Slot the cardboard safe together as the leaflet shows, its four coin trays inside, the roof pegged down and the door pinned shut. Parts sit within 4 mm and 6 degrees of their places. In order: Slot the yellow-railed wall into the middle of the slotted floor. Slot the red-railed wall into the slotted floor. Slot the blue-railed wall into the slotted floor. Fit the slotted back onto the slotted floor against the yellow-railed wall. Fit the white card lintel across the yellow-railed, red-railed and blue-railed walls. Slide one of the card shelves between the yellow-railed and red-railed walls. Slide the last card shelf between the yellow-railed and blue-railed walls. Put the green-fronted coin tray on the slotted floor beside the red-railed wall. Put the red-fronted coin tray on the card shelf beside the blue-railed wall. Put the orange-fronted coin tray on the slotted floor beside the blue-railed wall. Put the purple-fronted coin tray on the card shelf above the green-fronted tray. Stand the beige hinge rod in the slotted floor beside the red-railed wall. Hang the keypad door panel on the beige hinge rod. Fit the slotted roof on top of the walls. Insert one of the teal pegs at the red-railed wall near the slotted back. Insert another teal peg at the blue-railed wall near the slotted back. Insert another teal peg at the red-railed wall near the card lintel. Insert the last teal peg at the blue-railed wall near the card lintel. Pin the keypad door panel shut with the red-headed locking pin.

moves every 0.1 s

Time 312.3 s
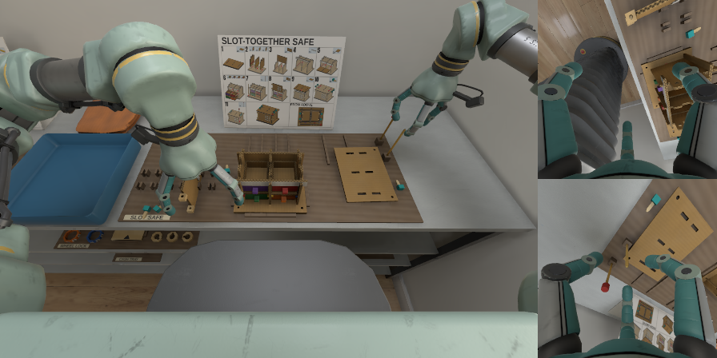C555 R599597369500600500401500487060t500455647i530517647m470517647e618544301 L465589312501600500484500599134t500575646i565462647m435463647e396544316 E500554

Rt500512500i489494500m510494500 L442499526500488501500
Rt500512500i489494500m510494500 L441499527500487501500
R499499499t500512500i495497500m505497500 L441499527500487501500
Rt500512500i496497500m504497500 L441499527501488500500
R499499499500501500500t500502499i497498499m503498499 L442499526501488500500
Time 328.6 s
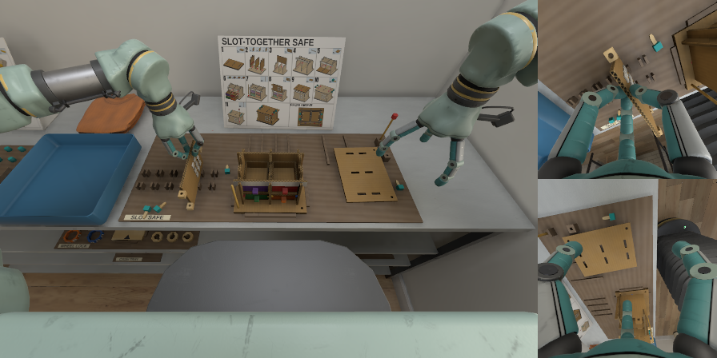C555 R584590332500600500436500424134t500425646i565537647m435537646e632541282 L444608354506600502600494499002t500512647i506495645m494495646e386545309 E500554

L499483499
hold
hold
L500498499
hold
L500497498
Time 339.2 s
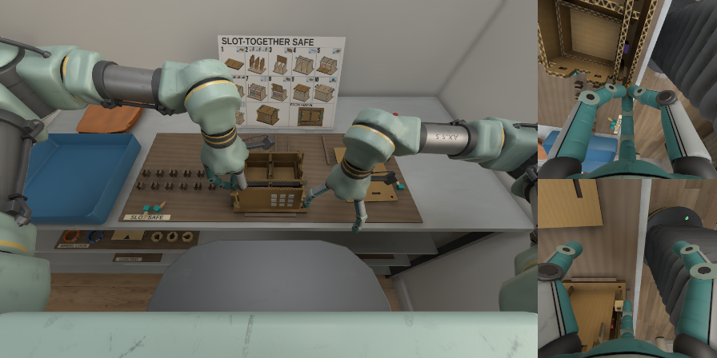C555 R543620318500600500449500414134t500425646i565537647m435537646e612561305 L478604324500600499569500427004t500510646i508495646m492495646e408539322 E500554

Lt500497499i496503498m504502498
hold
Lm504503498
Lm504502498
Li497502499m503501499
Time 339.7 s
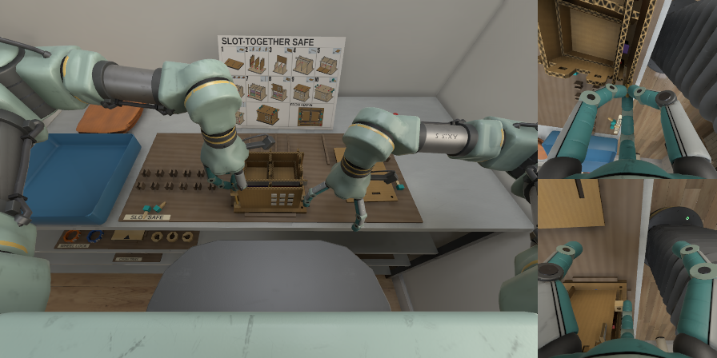C555 R543620318500600500448500414134t500425646i565537647m435537646e612561305 L478604324500600500569500427003t500509646i508495646m492495646e408539322 E500554

Lt500498499i498501499m502501499
Lt500499500i499500500m501500500
Lt500501500i501500500m499500500
Lt500502500i502499500m498499500
Lt500504500i503498500m497499500
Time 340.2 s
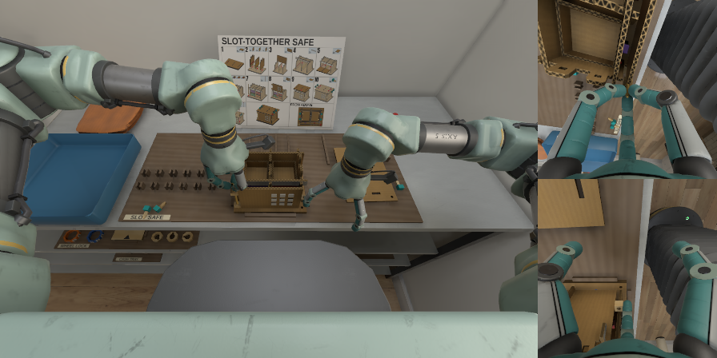C555 R543620318500600500448500414134t500425646i565537647m435537646e612561306 L478604324500600500569500427006t500511646i509494646m491495646e408539322 E500554

Lt500505500i504498500m496498500
Lt500506500i505497500m495497500
hold
Lm497498500
Li504498501
R501498499 L500497499
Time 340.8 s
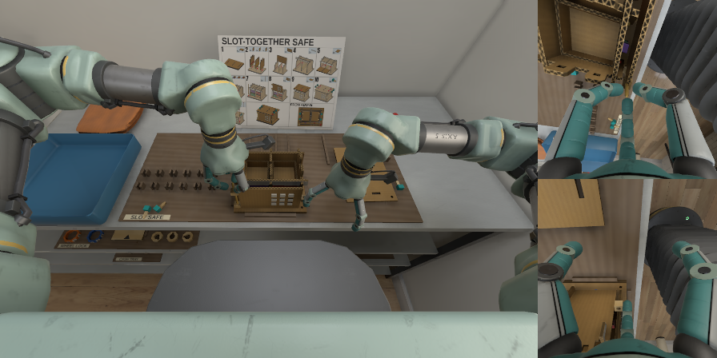C555 R543620318500600500448500414134t500425646i565537647m435537646e612561306 L478604323500600500569500427018t500518646i513492645m485492646e408539322 E500554

R506494495 L500489499
R512488492500499500500t500496500i503502500m497502500 L499479500500498500500i504498501
R517477499500496500500t500493500i506504500m494504500 L494467500500492500500i502499501
R520470512501493500500i505503500 L488461501500483500500t500504500i503498500m496498500
R525473530502488499500 L477467502500469500500
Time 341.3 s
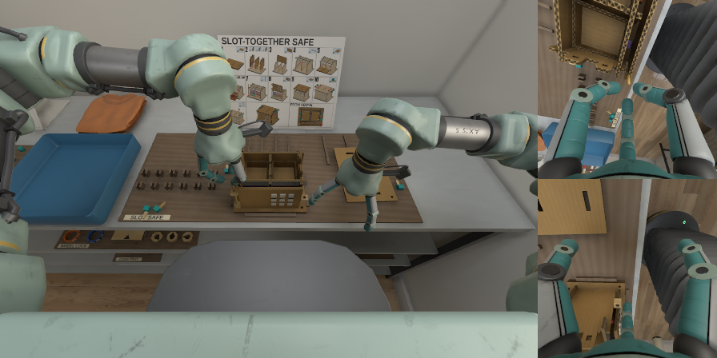C555 R548614318500600500452500412142t500419646i570541646m429541646e617557302 L476595324500600500574500433022t500519646i517490647m484491646e406533320 E500554

R530483543502484499500 L467479505500456500500i502499500
R534492551502481499500 L461490506500448500500
R536497553501480499500 L459495506500445500500
R537499554502479499500 L459498506500444500500
R537501553502479499500 L460499506500444500500
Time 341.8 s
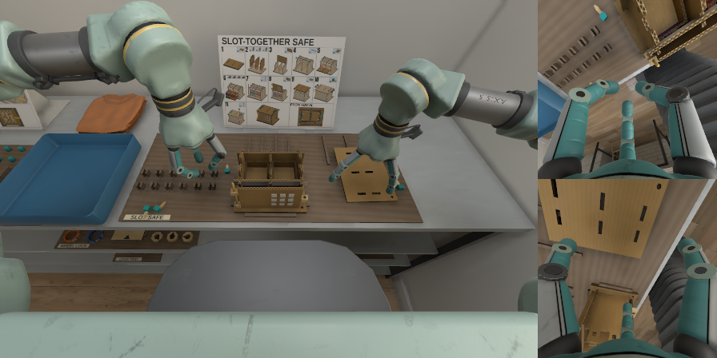C555 R563610339500600502477502403142t500418646i571541646m429541646e621550298 L461589327500600500600500500028t500522646i519489647m481489646e392534312 E500554

R536508551503480499500 L460499505500444501500
R533517547503481500500 L460499505500444501500
R524531534502486500500 L459499506500444501500
R515541519 L460499506500444500500
R506539507501497499500 L460499506500444500500
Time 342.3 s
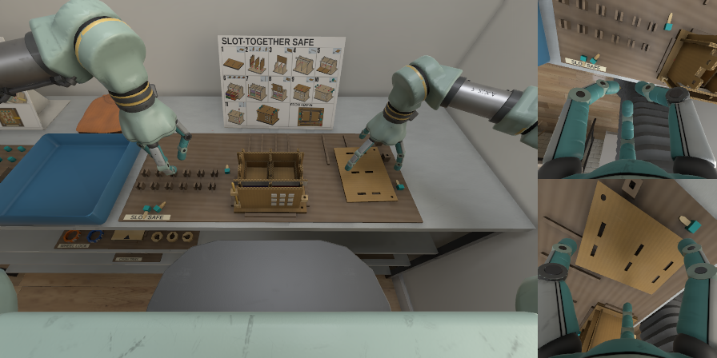C555 R576620357499600504500504400142t500418646i571541646m429541646e620553299 L444589330500600500567500574028t500522646i519489647m481489646e380538302 E500554

R502531501 L460499505500444500500
R499517499 L460499506500444501500
L460499506500445501500
L462499506500447501500
L465499505500452500500
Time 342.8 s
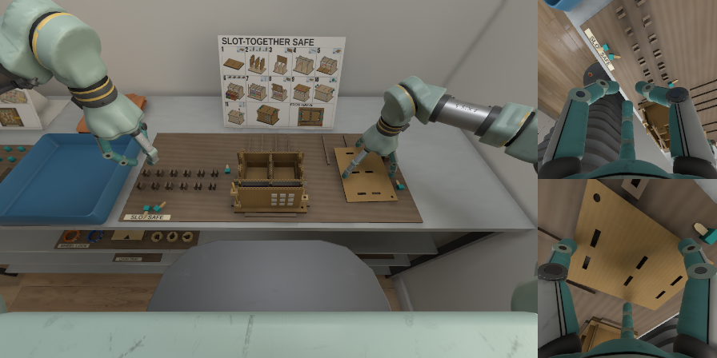C555 R576628358500600505501505400142t500418646i571541646m429541646e619557300 L427589333500600500490500600028t500522646i519489647m481489646e371542292 E500554

R500499499 L472499504500461500500
L480499502500471501500
L489499501500483501500
hold
hold
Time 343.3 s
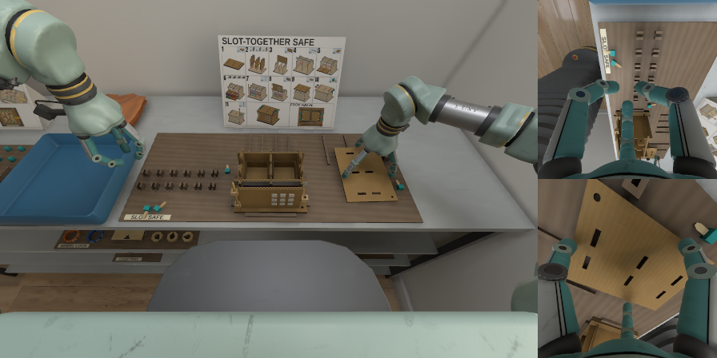C555 R576628358500600505501505400142t500418646i571541646m429541646e619557300 L419590335500600499451501587028t500522646i519489647m481489646e368543288 E500554

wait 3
Rt500498499i502501499m499501499
Rt500491496i508504496m492504496
Rt500482489i517509490m483509490
Rt500477484i521512485m479512485
Rt500481485i517510486m483510486
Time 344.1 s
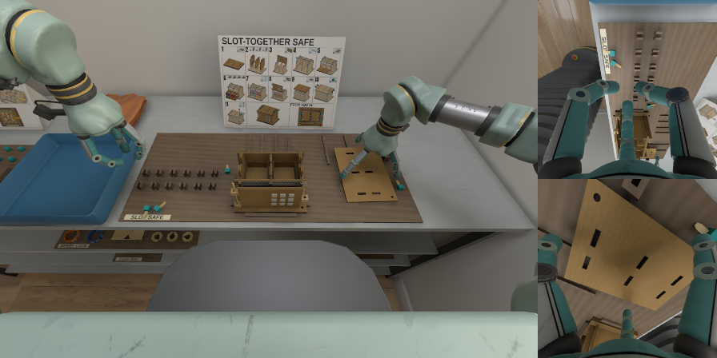C555 R576628358500600505501505400142t500401636i586549638m414549638e619557300 L419590335500600499451500587028t500522646i519489647m481489646e368543288 E500554

Rt500490491
hold
hold
hold
R500508499t500505504i495497503m505497503
R500516498500499501500
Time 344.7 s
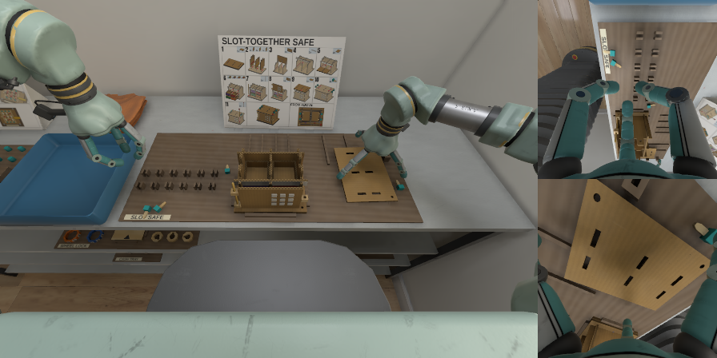C555 R576629358500600505501505400142t500392628i594554630m406554630e619557300 L419590335500600500451500587028t500522646i519489647m481489646e368543288 E500554

R500521498i495498503
R500517499t500507505i495497503m505497503
R500510499t500506505i495497503m505497503
Rt500505505i495497504m505497504
Rt500504503i495497504m505497504
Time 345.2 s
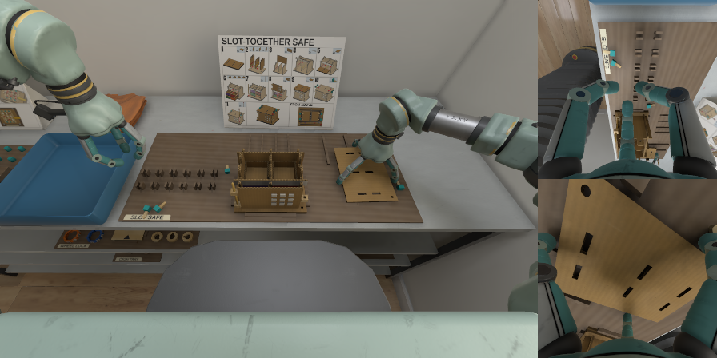C555 R576636358499600505502505400142t500401636i585549635m415549635e618561300 L419590335500600499451500587028t500522646i519489647m481489646e368543288 E500554

Rt500506504
Rt500506504i496498503m504498503
Rt500500499i500501500m500501500
Rt500502501i495497503m505497503
Rt500507503i490494506m511494506
Rt500510505i486491507m514491507
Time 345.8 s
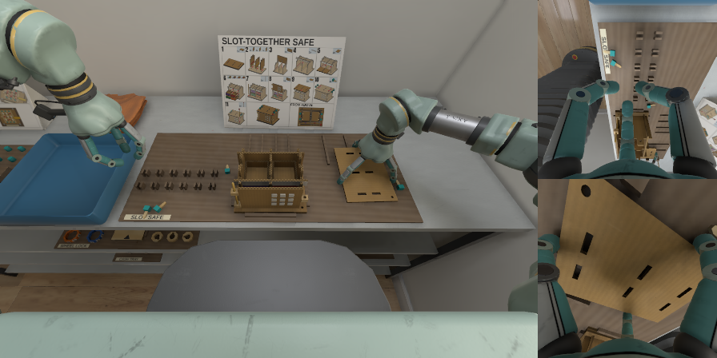C555 R576635358499600505502505400142t500406638i582547638m418547638e619561300 L419590335500600500451500587028t500522646i519489647m481489646e368543288 E500554

hold
R500493499i487493506m513493506
R500487499i487494506
R500482499
R500482499
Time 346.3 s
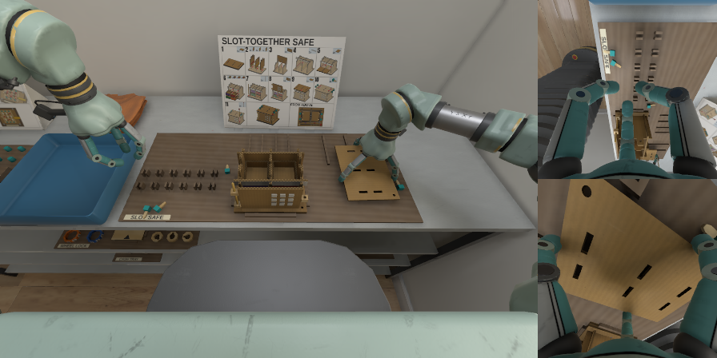C555 R576632358499600505502505400142t500406639i581546639m418546638e619560300 L419590335500600499451500587028t500522646i519489647m481489646e368543288 E500554

R500487499
hold
R500497499
hold
R500498499
R500497499
R500489499m514494507
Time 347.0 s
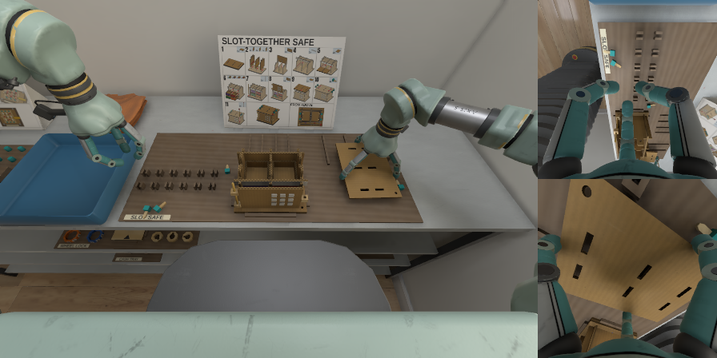C555 R576629358499600505502505400142t500406639i581546639m418546638e619558300 L419590335500600499451500587028t500522646i519489647m481489646e368543288 E500554

R500478499
R500463499
R500452498
R498442498500502500500
R493439497500505500500
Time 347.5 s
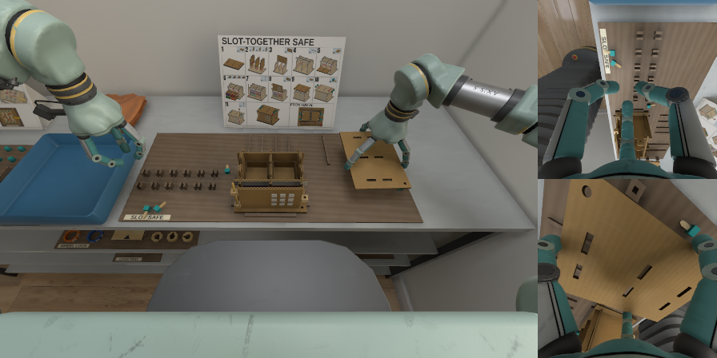C555 R576614358499600505501505400142t500406639i582546639m418547639e620550299 L419590335500600499451500587028t500522646i519489647m481489646e368543288 E500554

R481442494499512500500
R468450490499520501500
R454465486499529501500
R445479484499535501500
R440491482499539501500
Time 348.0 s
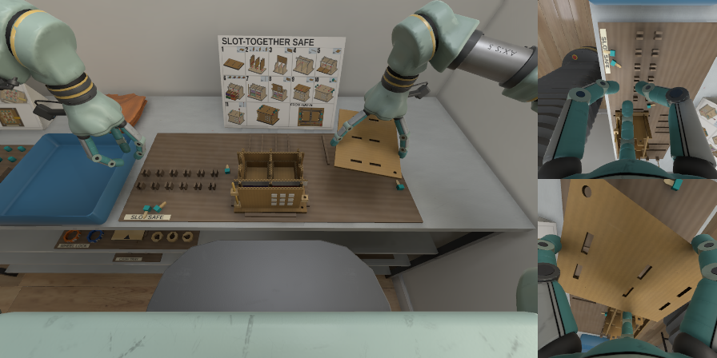C555 R562595354500600504470504405142t500406639i582546639m418547639e615541304 L419590335500600500451500587028t500522646i519489647m481489646e368543288 E500554

R438496482498540501500
R438499482498540501500i487495506m514494506
R438499482499540502500
R439499481499541502500
R439499481499541502500
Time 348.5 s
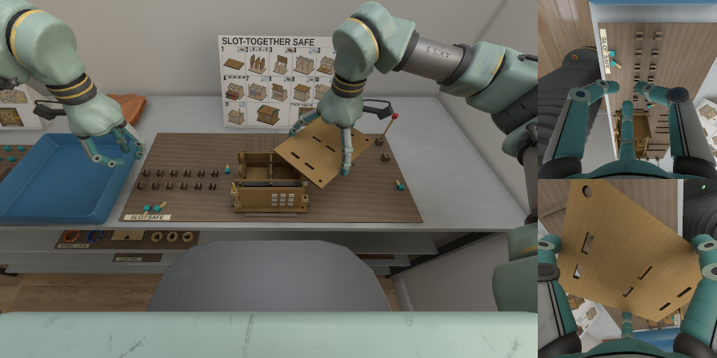C555 R535595347500600502422502438142t500406639i581547639m418547638e599545316 L419590335500600499451500587028t500522646i519489647m481489646e368543288 E500554

R439499481499541502500
R439500482499540501500
R443503483498538501500
R450507485499533501500
R467513489499523501500
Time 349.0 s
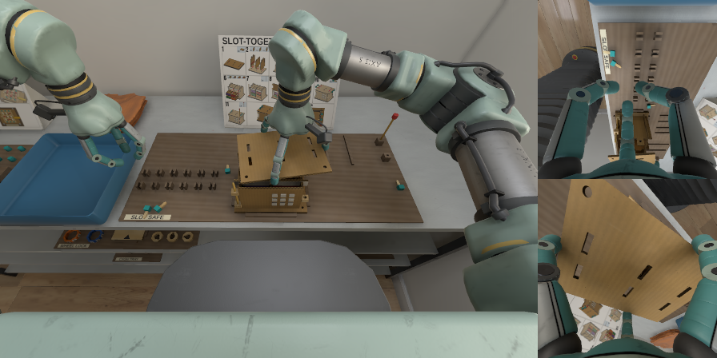C555 R510596340500600500400500491142t500406639i581547639m418547638e577552325 L419590335500600499451500587028t500522646i519489647m481489646e368543288 E500554

R484516494500512501500
R496513497
hold
hold
hold
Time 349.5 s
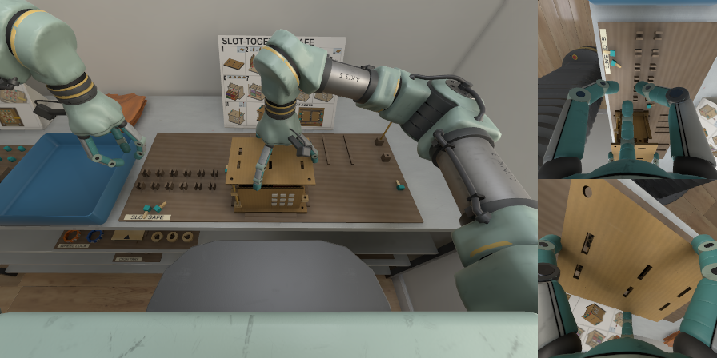C555 R505601339499600500400499501142t500406639i581547639m418547638e573556326 L419590335500600500451500587028t500522646i519489647m481489646e368543288 E500554

Rm515495507
hold
R502501498500500501500
R503503497
R503505497
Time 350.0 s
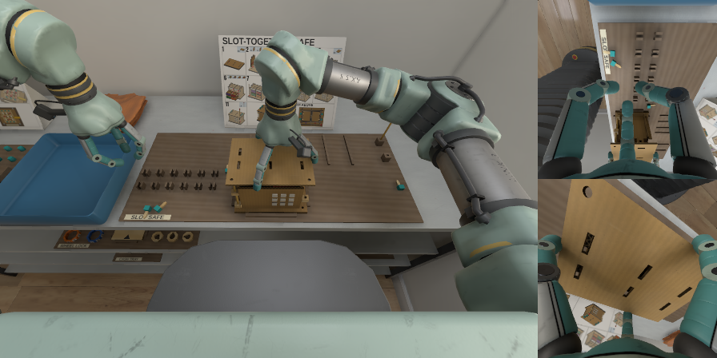C555 R505601339499600500400499501142t500407639i582547638m418548638e574557326 L419590335500600499451500587028t500522646i519489647m481489646e368543288 E500554

R503505498
R502506499
R501506499
R501506499t500507503i486495507m515493507
R501506499
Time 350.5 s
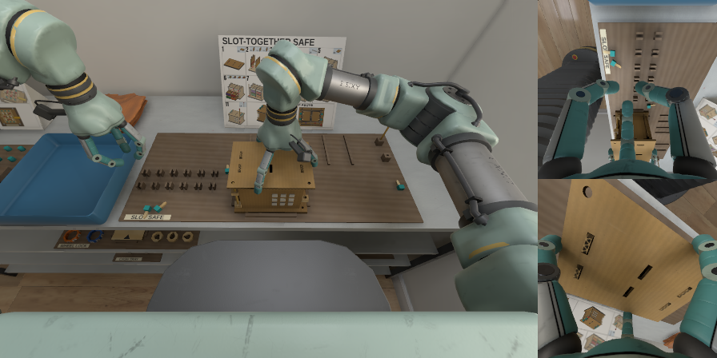C555 R506604338499600500400499501142t500407639i582547638m419548638e574559325 L419590335500600499451500587028t500522646i519489647m481489646e368543288 E500554

R501506499
R501506499
R501506499
R501506499
hold
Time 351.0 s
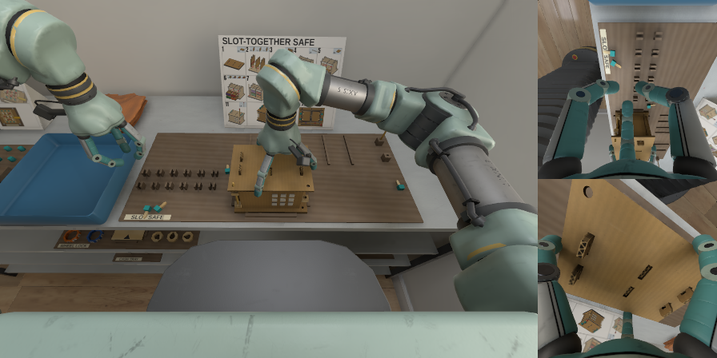C555 R506608338499600500400499501142t500407639i582548639m418548638e574561325 L419590335500600499451500587028t500522646i519489647m481489646e368543288 E500554

R501501499501500500500
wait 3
Rt500503502i493497504m508497504
Rt500499500i500500501m500500501
Rt500499499i501501499m499501499
Rt500498498i502501498m498501498
Rt500496497i503502497m497502497
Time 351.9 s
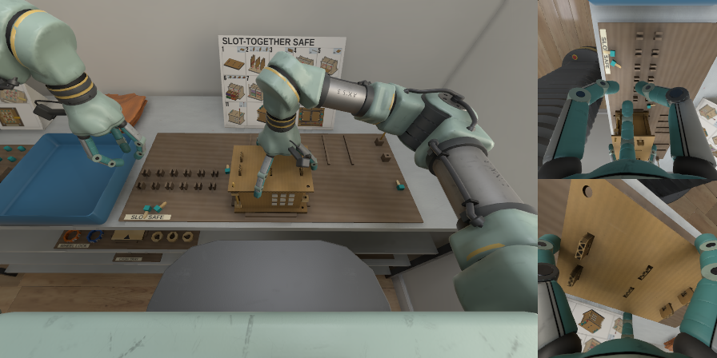C555 R506608339499600501400499501142t500405638i584549637m417549637e574562325 L419590335500600499451500587028t500522646i519489647m481489646e368543288 E500554

Rt500492493i508505494m492505494
Rt500492493m492504495
Rt500494495
Ri502501498
Rt500498499
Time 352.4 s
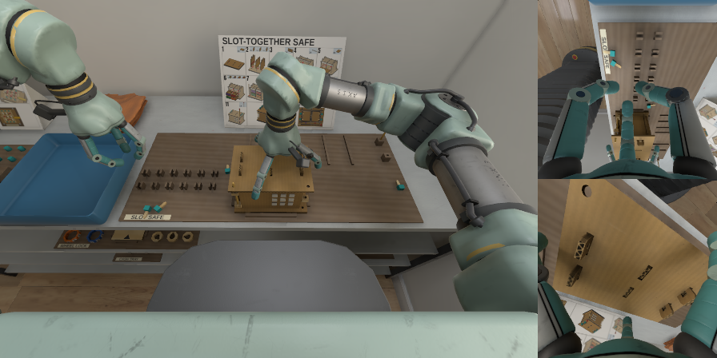C555 R506608339499600501400499501142t500395630i592553631m408553631e574562325 L419590335500600500451500587028t500522646i519489647m481489646e368543288 E500554

R501494499 L501503497
R501485499 L502511495501501500500
R502471499 L502524491501502500500
R502457498 L503537487
R512454498500495500500t500508507i492495506m508496505 L503548484500503500500
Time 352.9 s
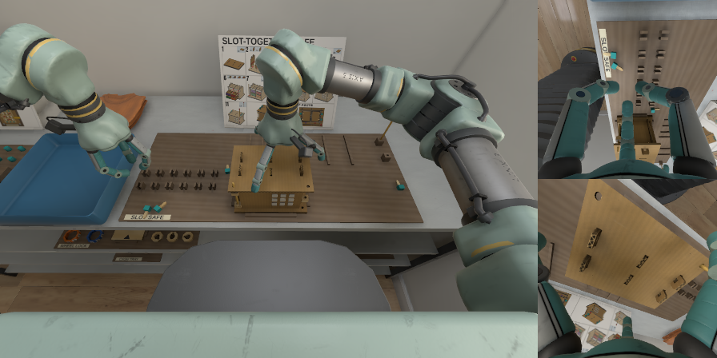C555 R506598339499600501400499501142t500395630i591553632m408553631e574556326 L419599332500600500453500588028t500522646i519489647m481489646e367547286 E500554

R530461496500488500500t500512510i489493509m511494508 L503555482500503500500
R549474496500482500500t500512510i490494508m510494508 L503556482500504500500
R561485495500478500500t500512508i491495506m509494507 L504553483500503500500
R565493495500476500500t500512507i488493508m511493508 L504544485500503500500
R565497494500476499500t500510506i489494507m511493507 L503534488
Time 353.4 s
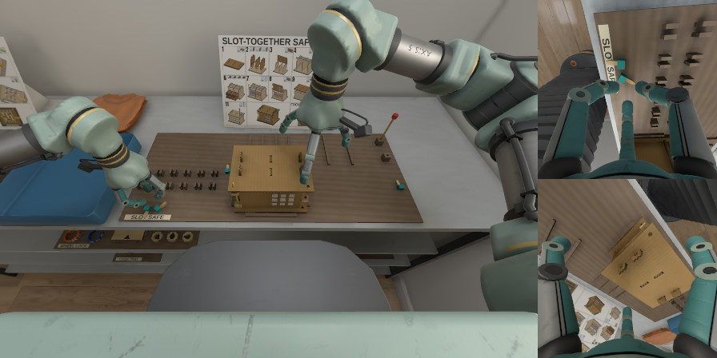C555 R527589337498600501404499473142t500414644i575543644m424544643e592546320 L420622326500600500457500590028t500522646i519489647m481489646e365558282 E500554

R564499494500476499500t500508503i491494504m511494504 L502522492
R564499494500476499500t500507501i490494501m510495502 L501511495
R564499494500475499500t500506500i489494500m511494500
R565499494500475499500t500504500i490494500m511494500
R565499494500476499500t500505500i490494500m510494500
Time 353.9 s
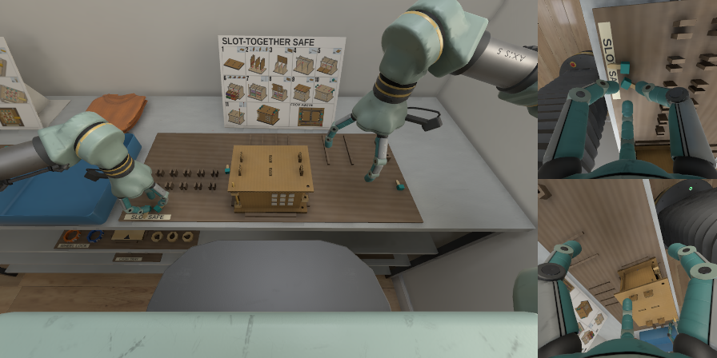C555 R555589335499600501420500440125t500424647i559534647m442534646e615543304 L420626324500600500458500591028t500522646i519489647m481489646e365561281 E500554

R564499495500476499500t500510500i489494500m511494500
R562499495500476499500t500510500i490494500m511494500
R558499495500478499500t500510500i489494500m511494500
R549499495500481499500t500508500i489494500m511494500
R538499496500485499500t500509500i489494500m510494500
